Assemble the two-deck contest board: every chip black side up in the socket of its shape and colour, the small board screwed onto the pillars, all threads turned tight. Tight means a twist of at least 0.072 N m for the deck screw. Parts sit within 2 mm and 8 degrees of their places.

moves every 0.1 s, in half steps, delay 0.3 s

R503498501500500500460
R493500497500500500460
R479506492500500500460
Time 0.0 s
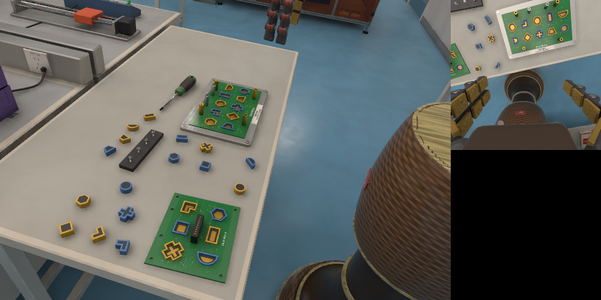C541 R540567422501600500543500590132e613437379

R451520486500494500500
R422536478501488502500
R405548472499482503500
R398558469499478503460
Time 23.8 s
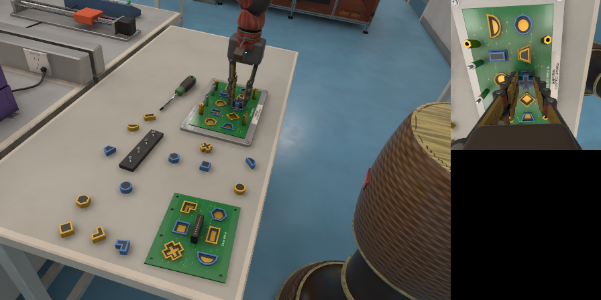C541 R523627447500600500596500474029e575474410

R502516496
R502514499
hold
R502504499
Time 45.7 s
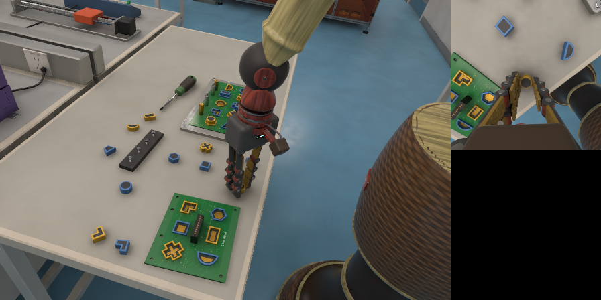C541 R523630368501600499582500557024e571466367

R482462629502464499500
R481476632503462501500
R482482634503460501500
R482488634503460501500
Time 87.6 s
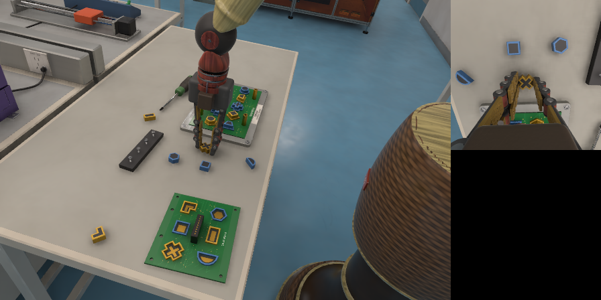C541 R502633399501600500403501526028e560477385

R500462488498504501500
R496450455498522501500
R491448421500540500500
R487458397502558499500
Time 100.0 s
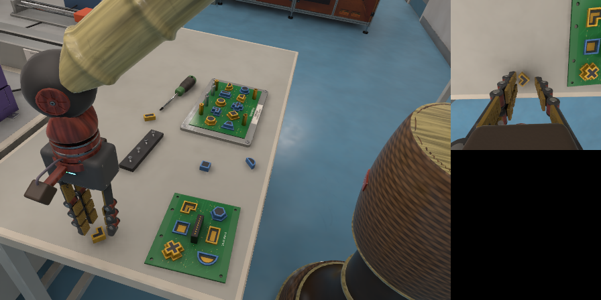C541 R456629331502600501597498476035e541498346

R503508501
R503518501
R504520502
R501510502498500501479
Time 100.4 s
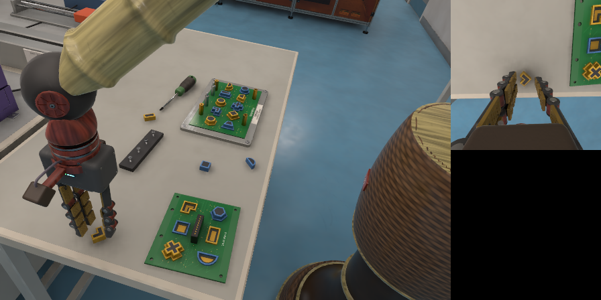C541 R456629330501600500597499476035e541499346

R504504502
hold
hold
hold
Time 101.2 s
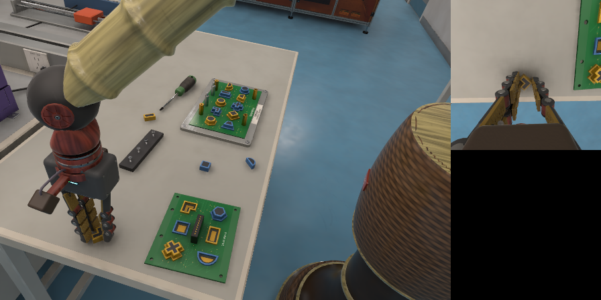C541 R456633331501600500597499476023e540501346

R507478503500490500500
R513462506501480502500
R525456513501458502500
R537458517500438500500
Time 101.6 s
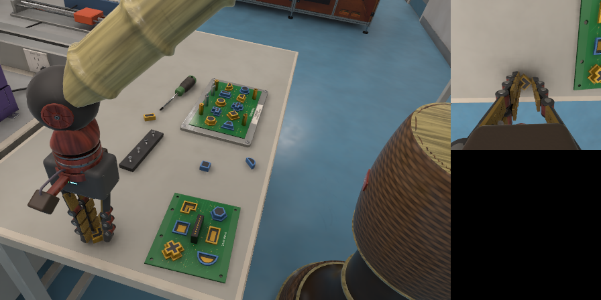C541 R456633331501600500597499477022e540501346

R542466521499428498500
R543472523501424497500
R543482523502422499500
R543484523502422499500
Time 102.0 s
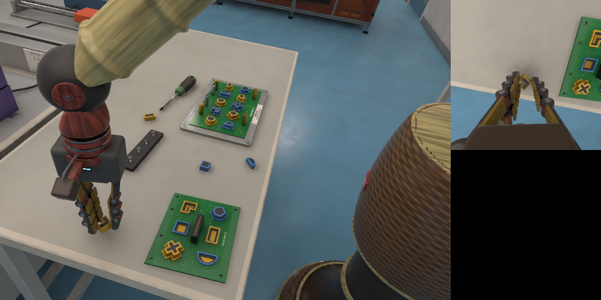C541 R462625333499600500599501512022e546490348

R547486522502422499500
R548488524500422500500
R546490525500422500500
R548494527502422499500
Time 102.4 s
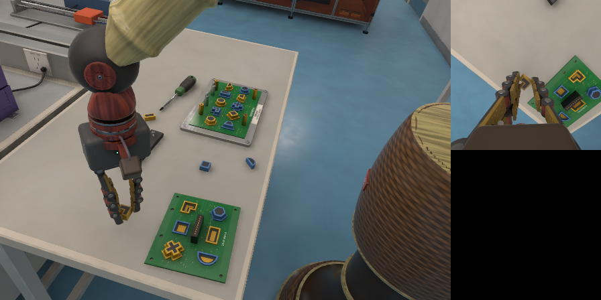C541 R470622338500600500577500564022e551482351

R546498525502422499500
R547500522502422499500
R547502522500422500500
R546506525500424500500
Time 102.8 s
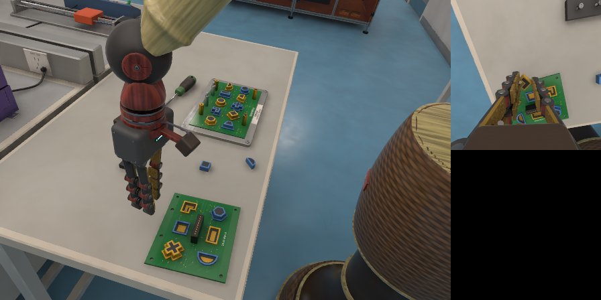C541 R480621343500600500530500595022e556477353

R546514525501426497500
R543520523502430499500
R534528517502448499500
R524530511500470500500
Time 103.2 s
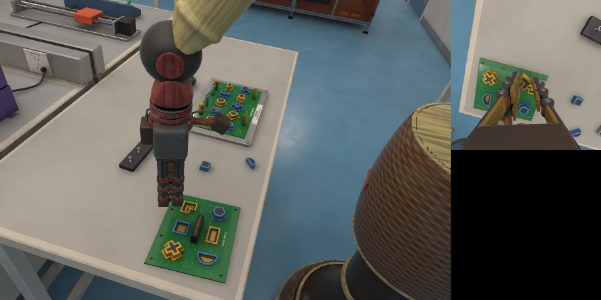C541 R488622347500600500481500598022e559474355

R511518507500488500500
R507506503500496500500
Re490500499
hold
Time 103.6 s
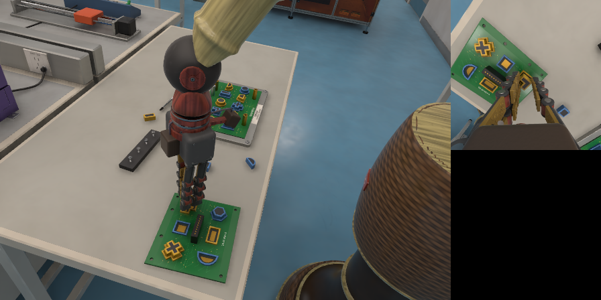C541 R495629351501600500445501583022e559475357

hold
R503502501
R502508499
R502512499
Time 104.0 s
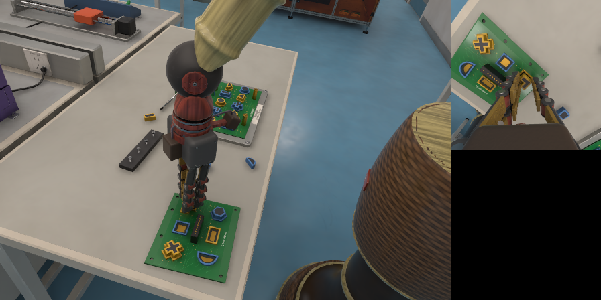C541 R495629351501600500444500583022e558475357

R503512501
R503508501
hold
hold
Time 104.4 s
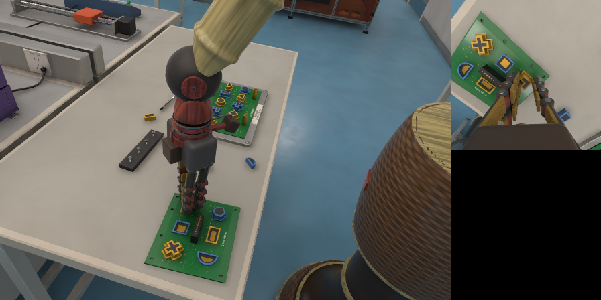C541 R495631351501600500444500583022e557477357

R503504501500500500510
R503504501500500500508
hold
hold
hold
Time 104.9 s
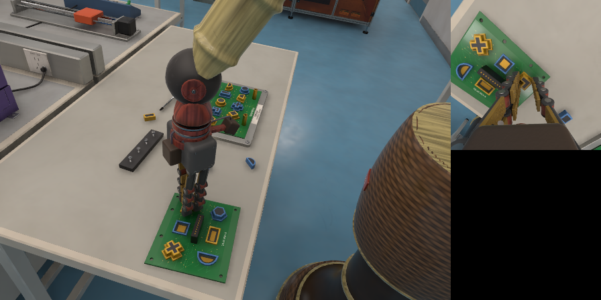C541 R495632351501600500444500583022e557477356

hold
hold
hold
hold
hold
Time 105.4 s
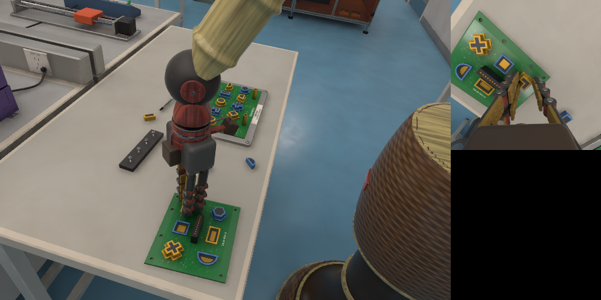C541 R495632351501600500444501583030e556478357

R504484500
R508468505498498501493
R520456521499486503495
R539458539500470500500
R552468553500452500500
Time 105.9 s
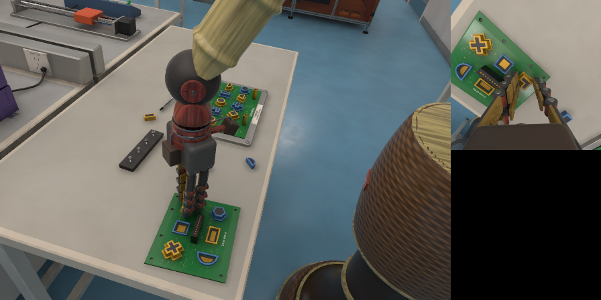C541 R495631351501600500444501583031e558475357

R555480558500438500500
R556490559502430499500
R556492559502428499500
R558496558502428499500
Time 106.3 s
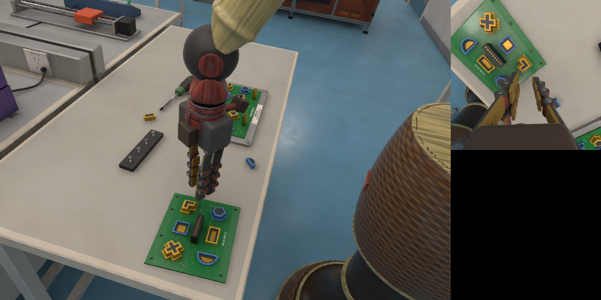C541 R503624359500600499424500565025e565468363

R559498560502428499500
R559500560502428499500
R556502559502428499500
R556510559500432500500
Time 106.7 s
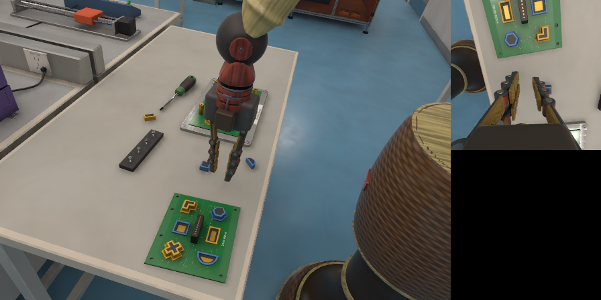C541 R515623372500600499402501519025e571464369

R554516556500438500500
R541518543502458499500
R528518525502480499500
R514514510
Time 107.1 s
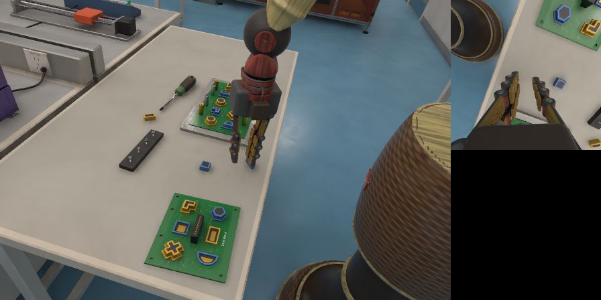C541 R527625384500600499405500469025e575463377

hold
hold
hold
R504508502501498502500
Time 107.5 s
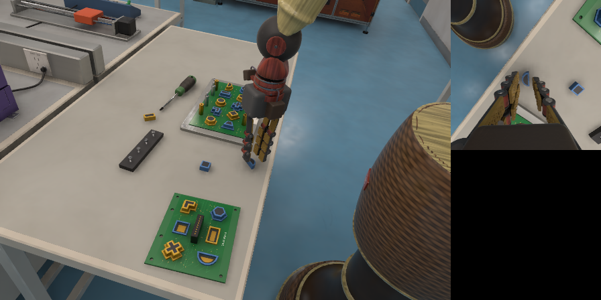C541 R531629389501600499411500455025e574464379

R504518502
R504520500500498500500
R502512499500500500482
R503504501
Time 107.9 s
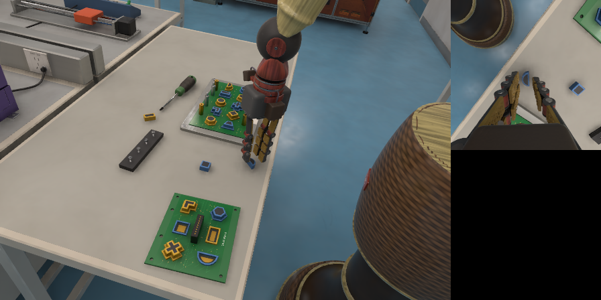C541 R531630389500600500411500455025e573466379

hold
hold
hold
hold
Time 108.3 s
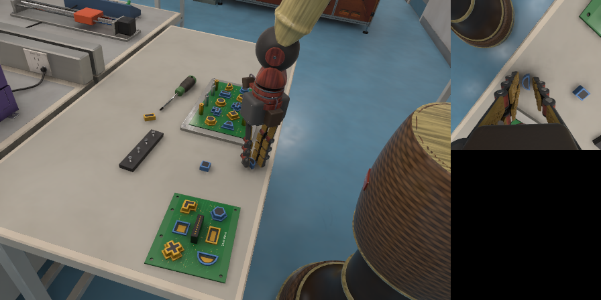C541 R531633389501600500411501454025e572467380

hold
hold
hold
hold
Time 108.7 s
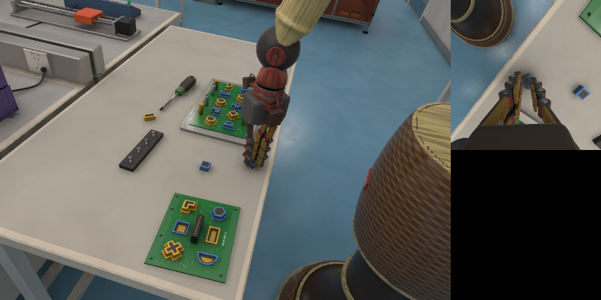C541 R531633389501600500411500455015e572467380

R502494499
R501480497
R498462489500506500500
R491452463500528500500
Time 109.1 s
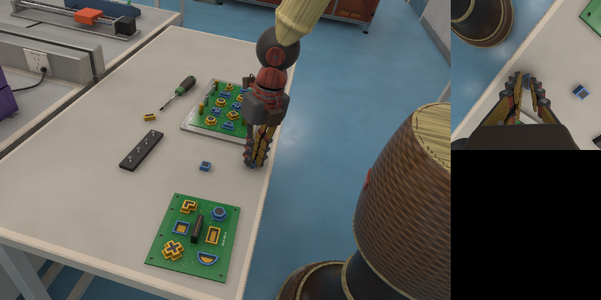C541 R531633389501600500411500455014e572467380

R481452436500552500500
R475462426500568500500
R472474425498574501500
R474484429497576499500
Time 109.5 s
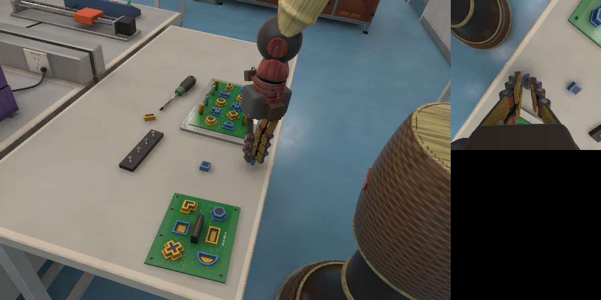C541 R530625384500600500406500467014e576461374

R474488429497578499500
R475490426498578501500
R474492424498578501500
R477494425498578501500
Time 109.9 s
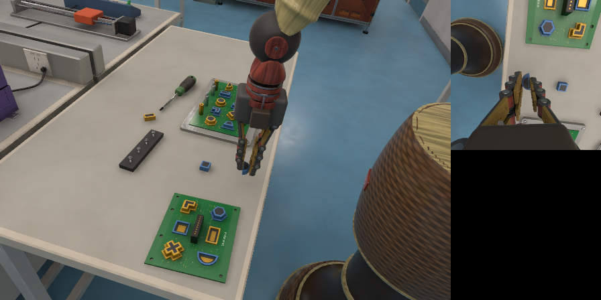C541 R524621368501600501402501520014e576460365

R476498428497578502500
R476500428497576502500
R476502428498576501500
R475506426498578501500
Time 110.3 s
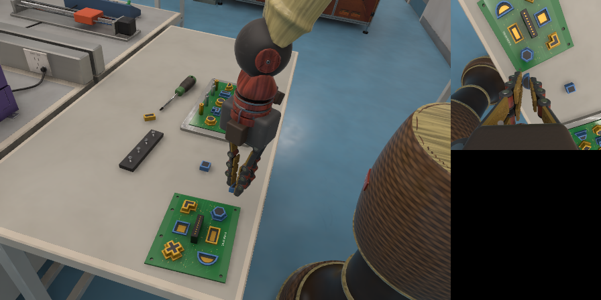C541 R518620352501600501429500570014e573462356

R475508426498578501500
R477516425497574499500
R477522425498566501500
R481530443498544501500
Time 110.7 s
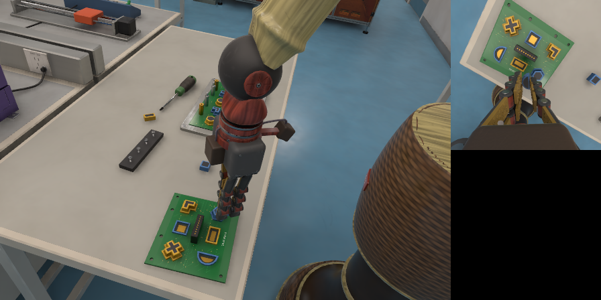C541 R512621337501600501477499597014e570466347

R489530467498522501500
R497518488497508502500
R502504499
hold
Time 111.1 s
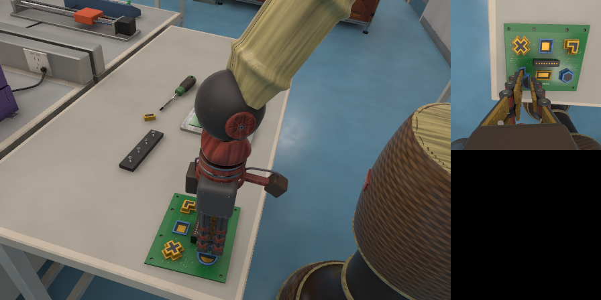C541 R507627323501600501517499599014e565473340

hold
R501502502
R501508502
R501512502
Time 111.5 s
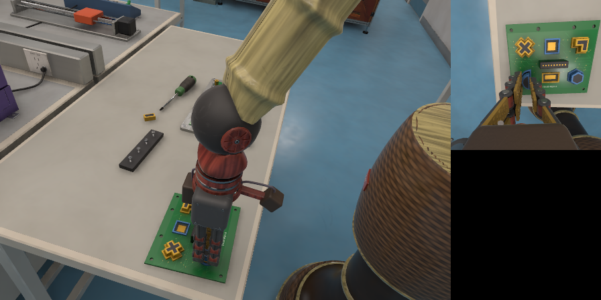C541 R507629322500600500519500598014e564473340

R501514502
hold
R504504502
hold
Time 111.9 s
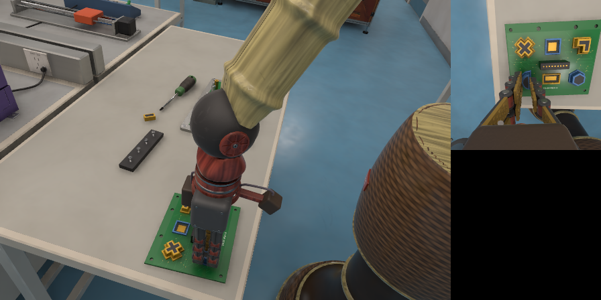C541 R507631322501600500519500598014e563475340

hold
R504504502500500500510
R504504502500500500508
hold
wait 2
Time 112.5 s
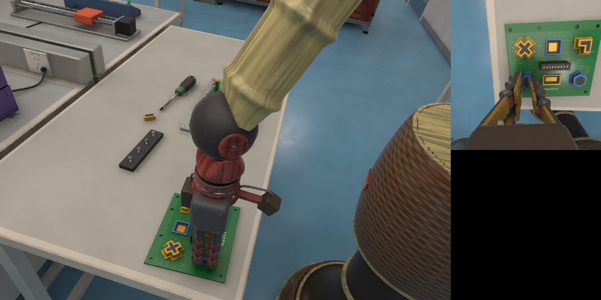C541 R507631322501600500519500598014e563475340

R503498501
hold
hold
hold
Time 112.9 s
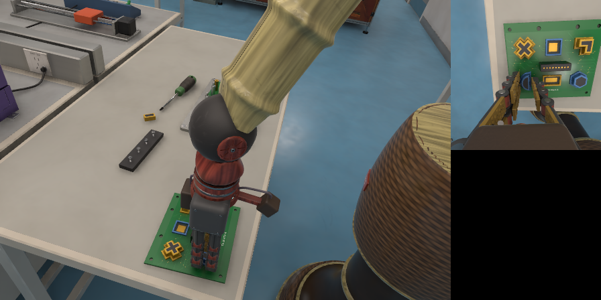C541 R507632322501600500519500598022e563476340

R503480501
R503464505500500500510
R500456531
R499460562500502500500
R495468593500504500500
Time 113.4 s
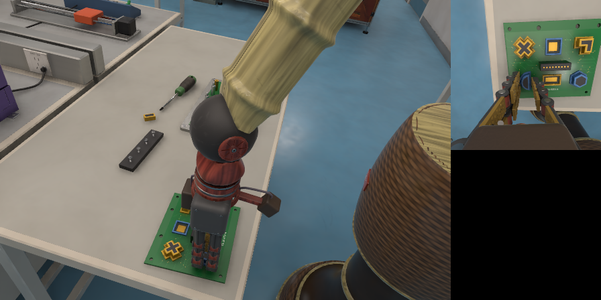C541 R507630322501600500519500598022e564473340

R493478613500504500500
R494488622502504499500
R495494621502504499500
R495500621503504501500
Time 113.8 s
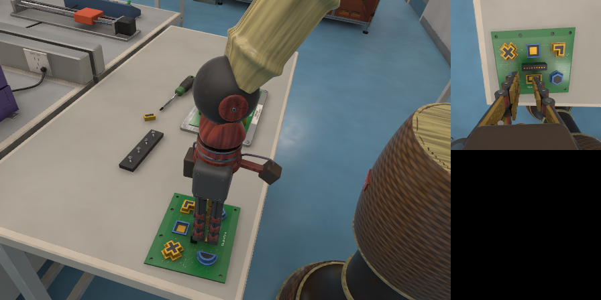C541 R506623337500600499521500598031e566468351

R495504621503504501500
R495510616503504501500
R495516605502504499500
R498520577
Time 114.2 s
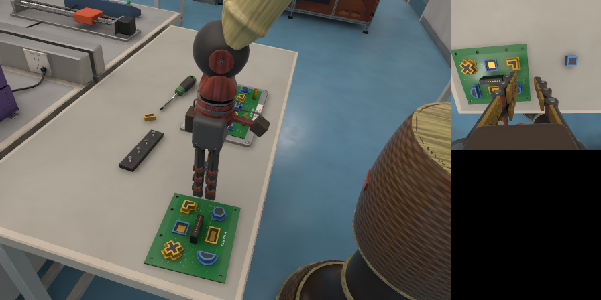C541 R504623362501600499524501597032e565468365

R500522545
R502512518
hold
R500496500501500502500
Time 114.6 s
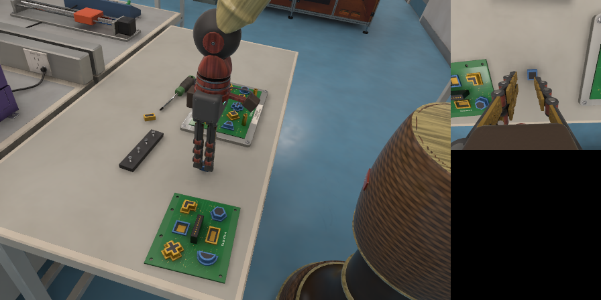C541 R503627381501600499526501597032e562472374

Re489500502
hold
hold
R503508501
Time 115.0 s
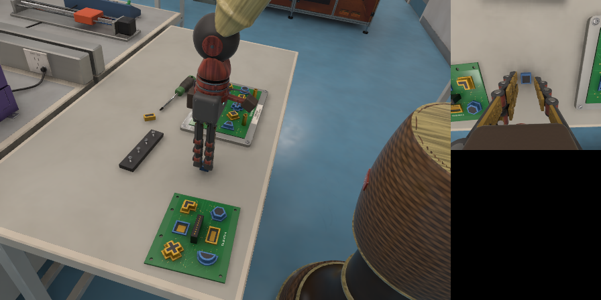C541 R503628382501600500526500597032e562473375

R504520500
R504520500
R501512502501502502500
R501502502
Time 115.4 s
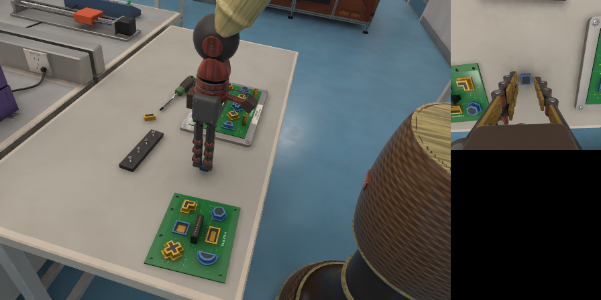C541 R503630383501600500526500597032e561474375

hold
R503496501
R503498501500500500479
hold
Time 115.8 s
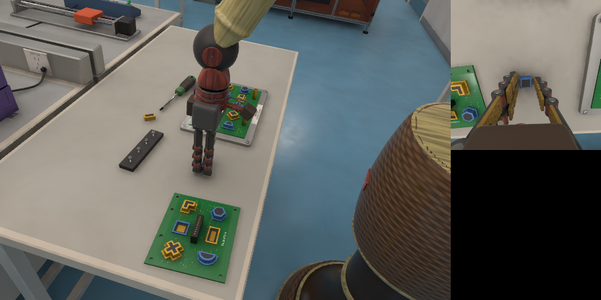C541 R503633383501600500527500596032e560475375

hold
hold
hold
hold
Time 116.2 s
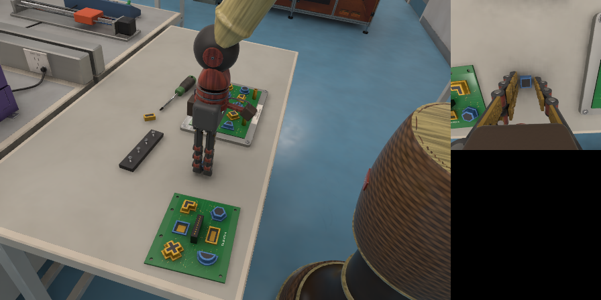C541 R503633382501600500527500596032e560475375

hold
hold
R503492501
R502480496
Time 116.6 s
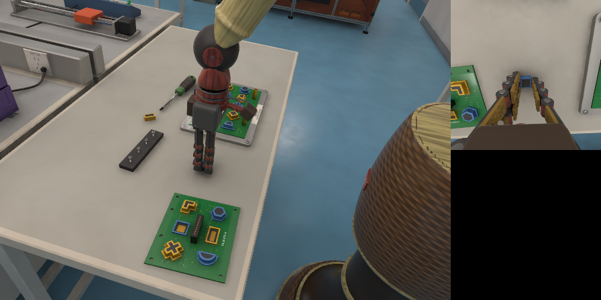C541 R503633382501600500527500596021e560475375

R500464488500498500500
R494452461
R488446432500496500500
R484454406500496500500
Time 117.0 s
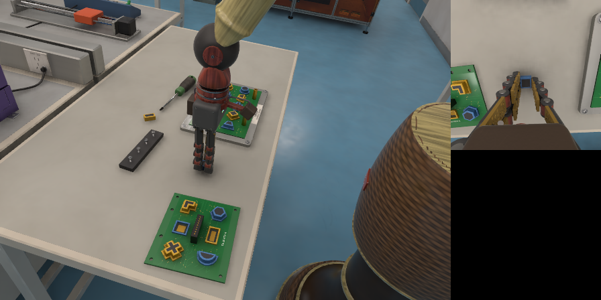C541 R503631382500600500526500596021e561473374

R481470394497494499500
R478486389497494499500
R478498389
R480516397498496501500
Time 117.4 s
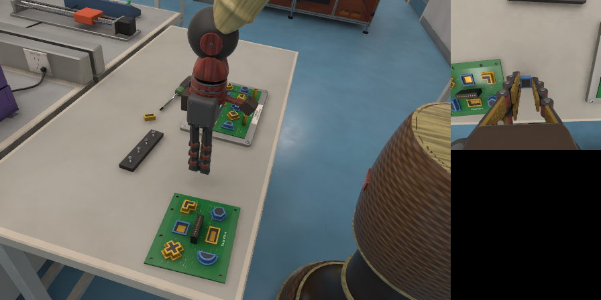C541 R500621366501600501524499597021e564469363

R484530411498496501500
R492536441
R496532472
R503518493
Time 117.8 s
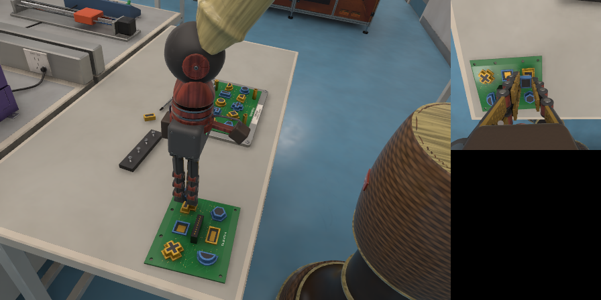C541 R494623344501600501520499598021e560473351

R503504501
hold
hold
R503502501500498500500
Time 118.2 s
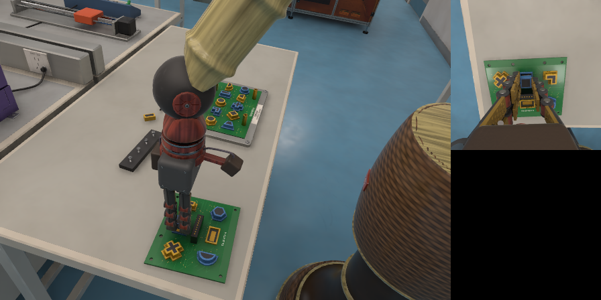C541 R493629338501600501520499598021e558477349

R504510502
R504514502500498500500
R503514501
R503508501
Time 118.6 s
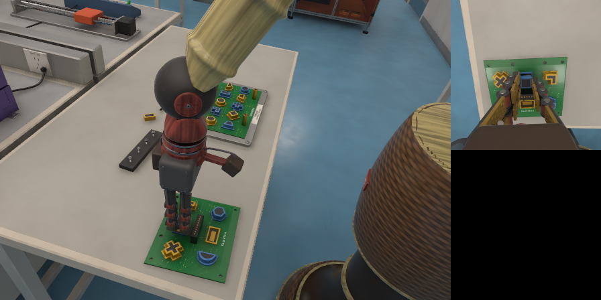C541 R494630338501600500519500598021e557477349

hold
hold
R503500501500500500510
R503500501500500500506
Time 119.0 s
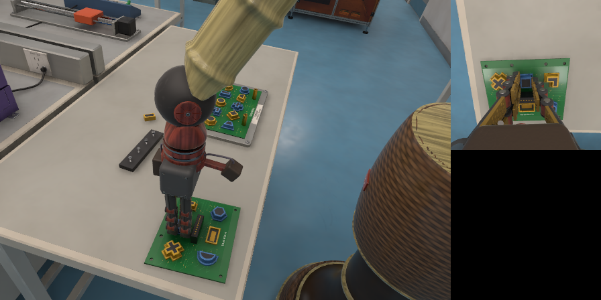C541 R494632338501600500518500598021e556479349

hold
hold
hold
hold
hold
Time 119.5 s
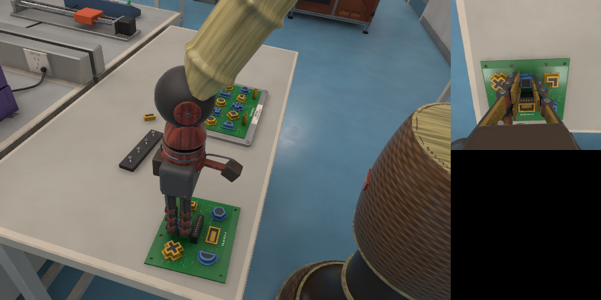C541 R494632338501600500518499598025e556479349

hold
R503486501
R500472507500500500513
R488458534498504501500
R480456567500512500500
